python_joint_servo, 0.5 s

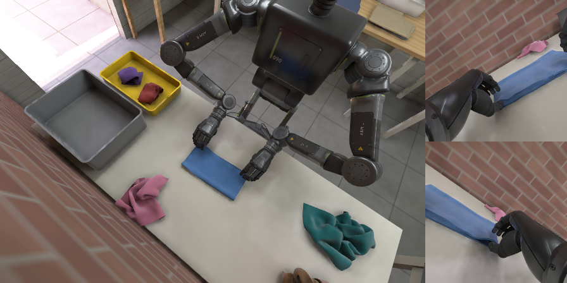R joints 61 36 -123 117 -29 -89 121, 404 -118 33, 56 5 -83, 83 0 56, 23, tips 15 28 124, 21 65 125, 4 66 125, -12 66 122, -27 68 109. L joints 61 36 -124 117 -32 -87 125, 393 100 33, 56 -15 -82, -83 0 -56, 23, tips 14 -28 124, 21 -66 125, 4 -66 125, -13 -66 122, -27 -68 109. Torso joints 351. Base. Camera 721 93 892, -38 -20 -90, -59 80 7
right.servo_j([1.064, 0.630, -2.144, 2.040, -0.512, -1.550, 2.111])
right.gripper.move(0.023)
right.move_thumb(0.015, 0.028, 0.124)
right.move_index(0.021, 0.065, 0.125)
right.move_middle(0.004, 0.066, 0.125)
right.move_ring(-0.012, 0.066, 0.122)
right.move_little(-0.027, 0.068, 0.109)
left.servo_j([1.060, 0.621, -2.169, 2.050, -0.564, -1.518, 2.189])
left.gripper.move(0.023)
left.move_thumb(0.014, -0.028, 0.124)
left.move_index(0.021, -0.066, 0.125)
left.move_middle(0.004, -0.066, 0.125)
left.move_ring(-0.013, -0.066, 0.122)
left.move_little(-0.027, -0.068, 0.109)
torso.move(0.351)
base.move(0.000, 0.000, 0.000)

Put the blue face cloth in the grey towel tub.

right.servo_j([1.066, 0.655, -2.162, 2.126, -0.531, -1.610, 2.085])
right.gripper.move(0.030)
right.move_thumb(0.015, 0.024, 0.124)
right.move_index(0.021, 0.069, 0.125)
right.move_middle(0.004, 0.070, 0.125)
right.move_ring(-0.012, 0.070, 0.122)
right.move_little(-0.027, 0.071, 0.109)
left.servo_j([1.050, 0.650, -2.176, 2.137, -0.589, -1.574, 2.153])
left.gripper.move(0.032)
left.move_thumb(0.015, -0.023, 0.124)
left.move_index(0.021, -0.071, 0.125)
left.move_middle(0.004, -0.071, 0.125)
left.move_ring(-0.013, -0.072, 0.122)
left.move_little(-0.027, -0.073, 0.109)
torso.move(0.350)
